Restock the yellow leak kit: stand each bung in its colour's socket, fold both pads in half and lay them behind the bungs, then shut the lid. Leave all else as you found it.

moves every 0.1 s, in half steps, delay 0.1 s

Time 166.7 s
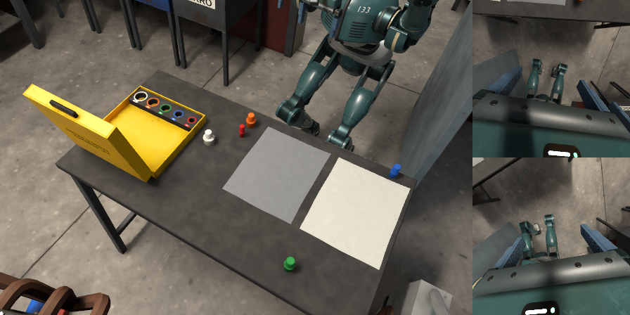C553 R531686565500600501425500566110e525651638 L568680515499600500425500567110e641643511

hold
B502499501
B508496502
B517493504
B525489506
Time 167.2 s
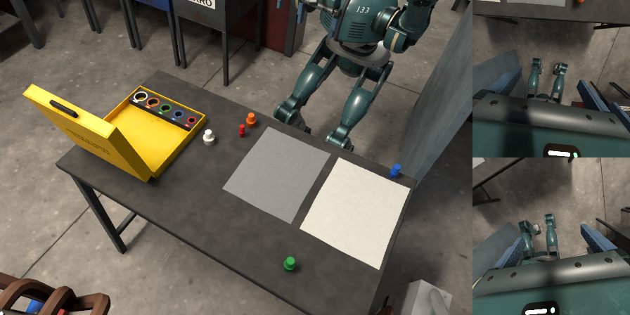C553 R528686563500600501424500565110e521651635 L565679514499600500425499566110e638643509

B533485508
B540482510
B546480511
B551478512
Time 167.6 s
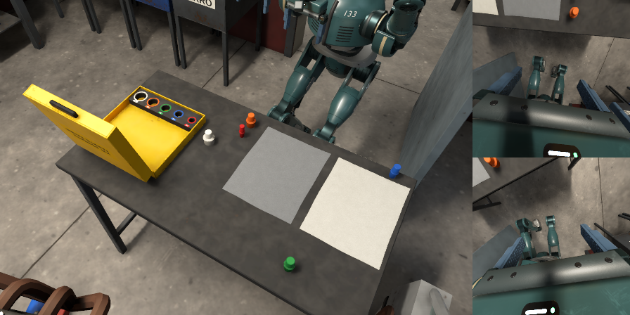C553 R512686552500600501423500563110e504651625 L551680504499600500423499564110e624643502

B555476514
B559474515
B562472515
B564472516
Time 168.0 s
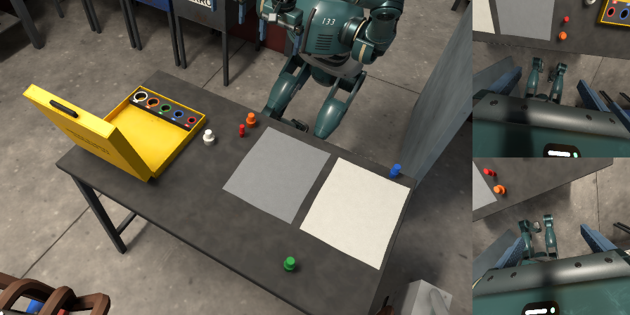C553 R489686535500600501420500560110e478651607 L530680489499600500420499561110e603643490

B564472516
B563473516
B561473515
B558475514
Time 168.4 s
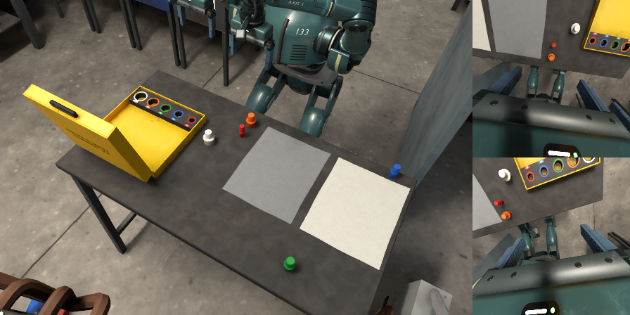C553 R465686516500600501417500556110e450651587 L508680471499600500418500557110e581643476

B554476513
B549478512
B544481511
B537484509
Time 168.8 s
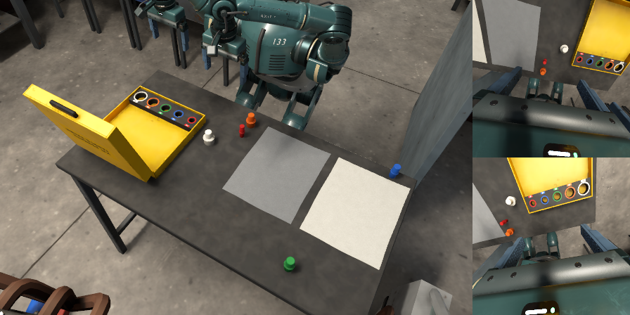C553 R446686499500600501415500553110e429651570 L491680456500600500416500553110e564644464

B530487507
B522490506
B514493504
hold
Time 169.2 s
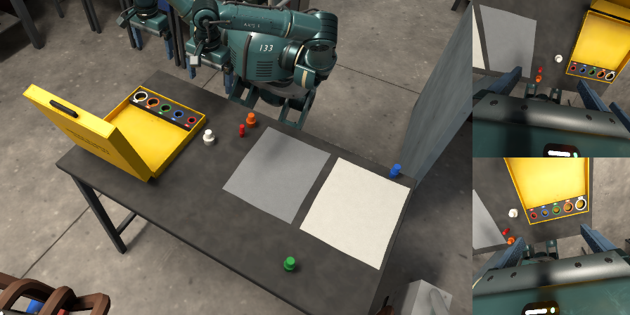C553 R438686491500600501414500551110e419651562 L483680449500600500415500552110e556644458

hold
hold
hold
hold
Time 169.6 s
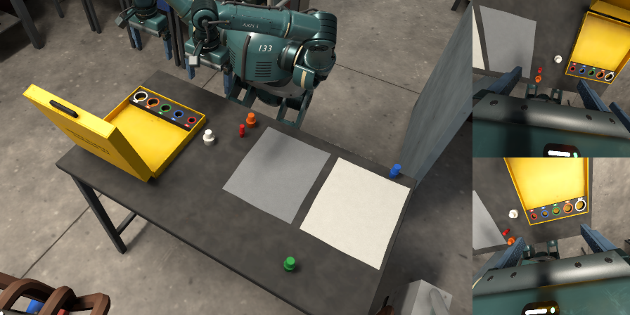C553 R438686492500600501414500551110e419651562 L483680449499600500415500552110e556643458

hold
hold
R520514497500506500460
R541530496500512500460
R566544493500518500460e501500482
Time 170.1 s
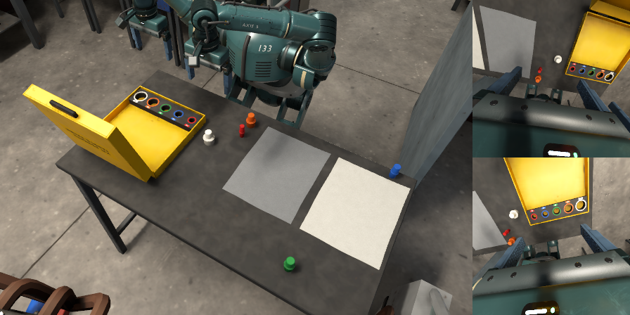C553 R441688491500600501416500554105e420650561 L483680449499600500415500552110e556643458

R582556493500524500460e502498471
R587562492500526500460e505498462
R590562491500526500464e515490458
R590562491500526500500e527480456
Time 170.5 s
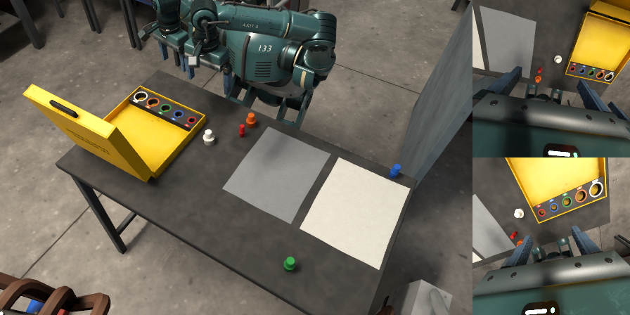C553 R458700490499600501426499568069e422649553 L483680449499600500415500552110e556644458

R591562489498528499500e540474454
R591562489498528499500e548472451
R590562491499526497500e557472447
R590562491499526497500
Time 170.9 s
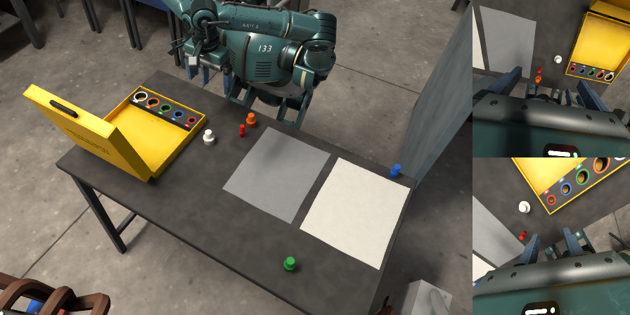C553 R478714488499600501441499581046e432643542 L483680449500600500415500552110e556643458

R591562489498526499500
R591562489498526499500
R591562489498526499500e590486443
R589560488498526499500e597492446
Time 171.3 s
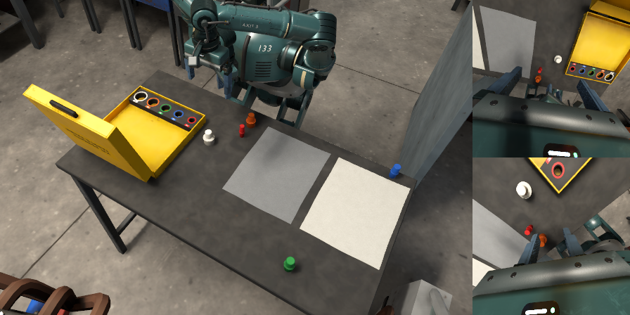C553 R498727486500600500458500591046e449639529 L483680449500600500415500552110e556643458

R585558488498526499500e595500450
R569546491498520499500e577504461
R550532493498514499500e554506473
R525516496e527504488
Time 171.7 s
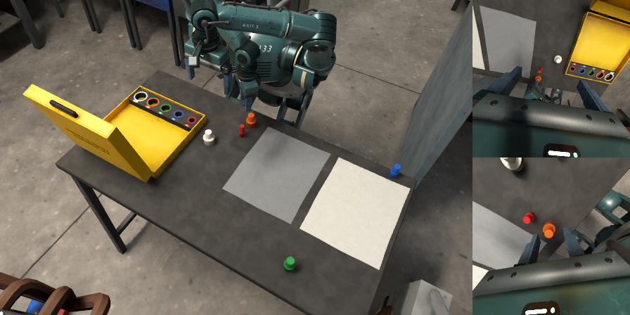C553 R514738485499600500474500597046e466640521 L483680449499600500415500552110e556643458

Re508502498
hold
hold
R504514497
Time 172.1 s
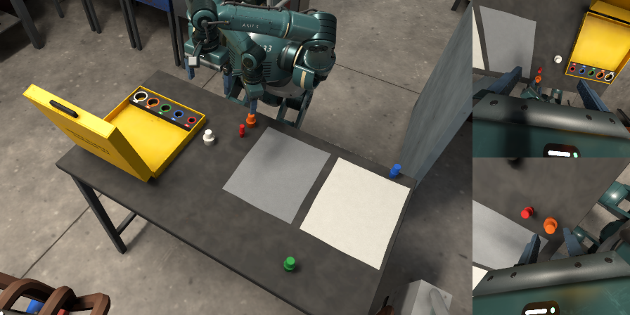C553 R516740485500600500476500597046e467640520 L483680449499600500415500552110e556644458

R505528496501500498500
R505542496
R504548497
R503544499
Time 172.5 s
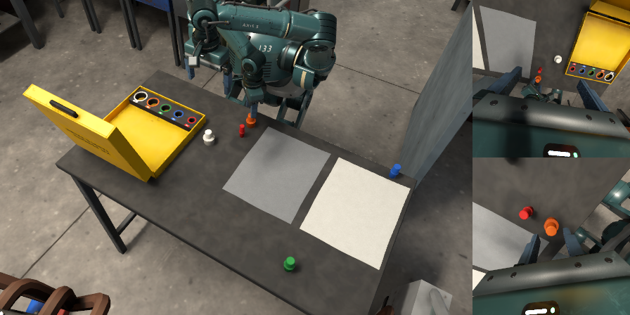C553 R517747484501600500476500597046e470643516 L483680449499600500415500552110e556644458

R500532500500500500460
R500518500500502500460
R500508500500502500460
hold
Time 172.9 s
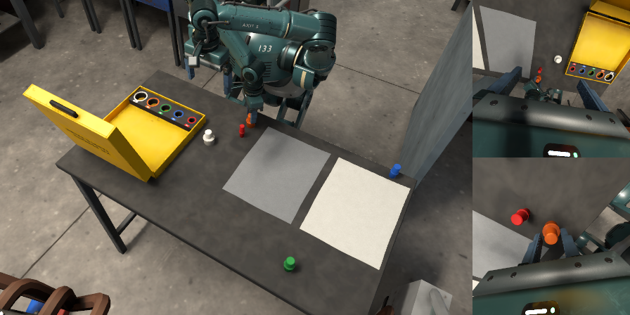C553 R517753484500600500476500597027e472644513 L483680449499600500415500552110e556644458

hold
hold
R500478500 L521514496500502500460
R500450500e483482527 L542528491499502502460
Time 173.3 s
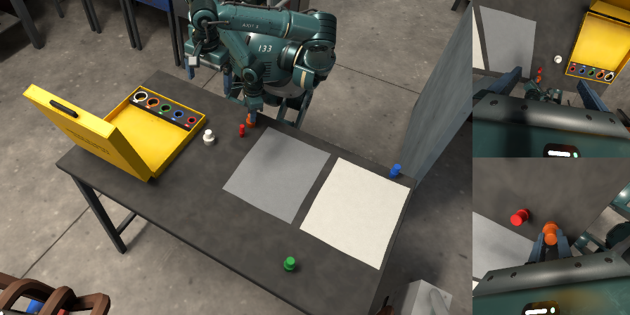C553 R517752484500600501476500597021e472644514 L484680449500600500415500552110e558644457

R495422502e468474541 L565540486496502503460
R480410507e452472549 L581550483496504503460
R447432516e435478551 L589556481496506503460
R416466524e422488553 L591558480496506503467
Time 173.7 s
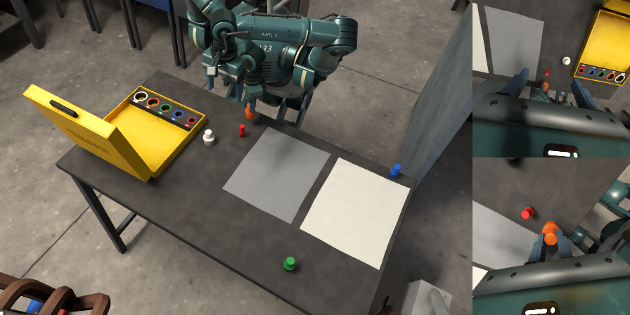C553 R514736485501600500476500597021e461638524 L499690446498600498416499554074e577646452

R398488526e418496552 L590558482496504503500
R395496528e415504553 L589558481496504503500e595554473
R395500528e401520550 L589556481496506503500
R395500528e399532553 L589558481497506501500
